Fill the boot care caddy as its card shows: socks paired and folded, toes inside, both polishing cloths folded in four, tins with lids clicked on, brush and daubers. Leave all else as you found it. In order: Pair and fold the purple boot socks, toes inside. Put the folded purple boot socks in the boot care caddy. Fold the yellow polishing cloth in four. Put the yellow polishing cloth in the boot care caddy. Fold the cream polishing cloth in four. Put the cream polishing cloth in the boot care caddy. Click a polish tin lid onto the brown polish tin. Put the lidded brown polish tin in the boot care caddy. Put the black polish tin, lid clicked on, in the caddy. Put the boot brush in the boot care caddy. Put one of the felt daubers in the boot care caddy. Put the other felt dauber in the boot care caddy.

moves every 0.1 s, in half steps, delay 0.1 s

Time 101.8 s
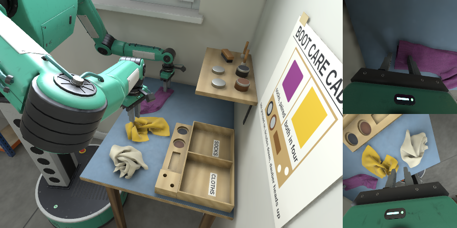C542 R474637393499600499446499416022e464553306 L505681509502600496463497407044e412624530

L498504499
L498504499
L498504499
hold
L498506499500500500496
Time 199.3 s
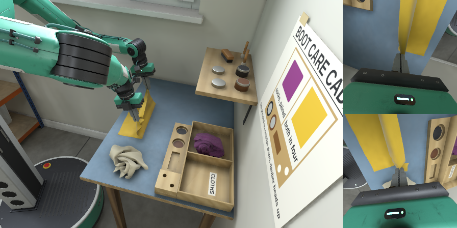C542 R473657413525597495595475482002e459550341 L481652468525597493405526518002e383610514

R539494487501500509500 L545488489505500510500
R541498487502500507500 L543494488504500508500
R531500490 L533498491502500505500
R520500492 L524500494
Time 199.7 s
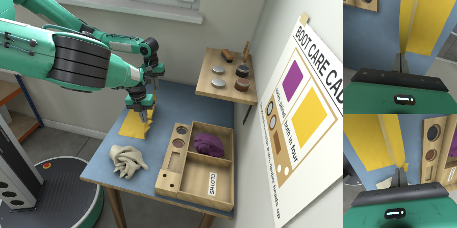C542 R483656411518598496597482482002e459550338 L491651466518598496403518518002e396606507

R499500497 L503500499499500497500
R482500502500500496500 L482500504498500495500
R472500507497500490500 L469502508499500491500e468518512
R469500508496500488500 L467504509498500489500
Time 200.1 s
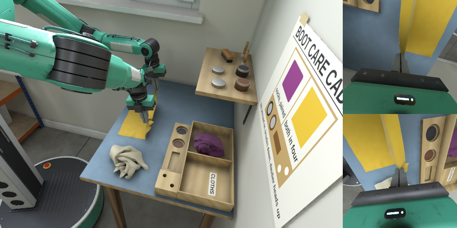C542 R482657411520598496596480482002e459550337 L491651466520598495404520518002e396606506

R470506506497500486500 L467508507498500489500
R475510504497500486500 L470512506497500486500
R478514502497500486500 L471518504497500484500
R477516504497500484500e497512525 L473520505497500484500
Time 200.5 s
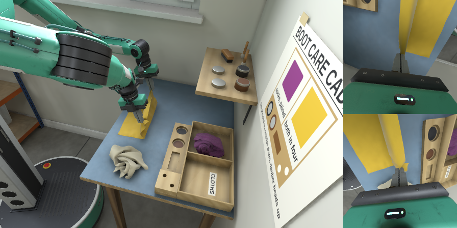C542 R477659412530595493594469483002e459551341 L484654467530595493406531518002e386610511

R477518504497500484500e497512526 L473522505497500484500
R477518504497500486500 L473522505496500483500
R478516502497500486500 L473522505496500483500
R478516502496500483500 L473522505497500484500
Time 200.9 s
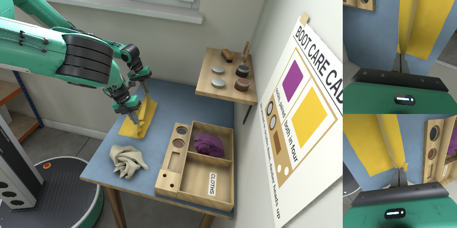C542 R472663414541591491589458483002e458554346 L479659469541591490411542516002e374613515

R480516503496500483500 L474522505497500484500
R480516501497500484500 L474522505497500484500
R480516501497500484500 L475522504497500486500
R478516502497500486500 L475524504497500484500
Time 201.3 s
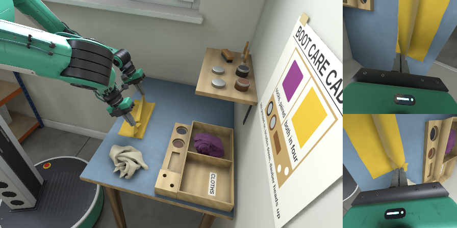C542 R468667414551585489584448485002e456559352 L473664470551585488416553515002e363615518

R478518502497500486500 L475524504497500484500
R478520502497500484500 L475524504497500484500
R480520503496500483500 L477522504497500484500
R480520501497500486500 L477522504497500486500
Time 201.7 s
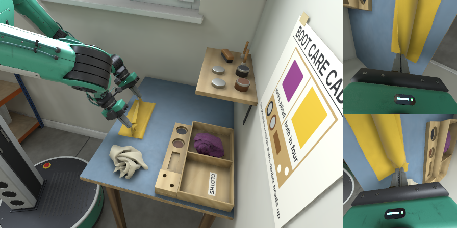C542 R463671415561578487577438486002e454565358 L468670471561578486423562514002e352616519

R482516502498500489500 L482518504498500489500
R487510500498500493500 L487512501498500493500
R492504499500500496500 L492506499500498496500
hold
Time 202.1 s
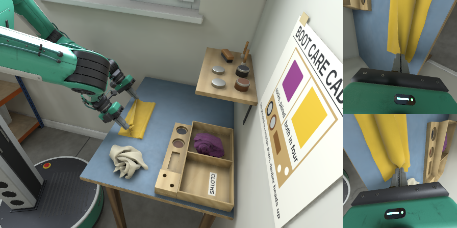C542 R460675416566573485572432487002e451570362 L465674472566573485428568513002e345617519

hold
hold
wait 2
R492500499 L494500500
R483504500 L489504500
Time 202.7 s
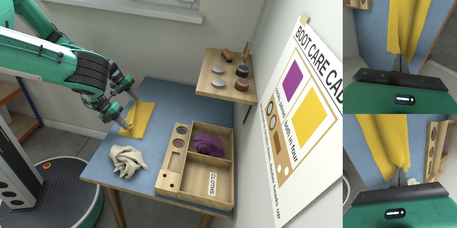C542 R460675416567573485572432487002e450571363 L465674472567573485428568512002e344617518

R480504501 L489506500
R480504503 L489506500
R480504503 L489506500
R480504501 L489506500
